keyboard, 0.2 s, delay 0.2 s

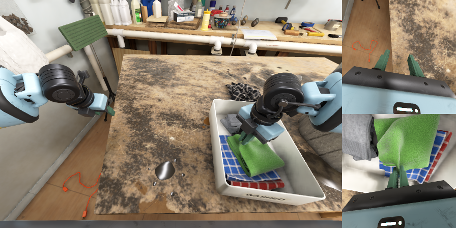R 256 393 241, 0 100 0, 38 0 -92, 5. L -263 370 354, 4 91 41, 100 0 -8, 50. Base. Head 0 47. Camera 481, 0 73 68, 100 0 0

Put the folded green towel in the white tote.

R> a4 r1 e1 x2
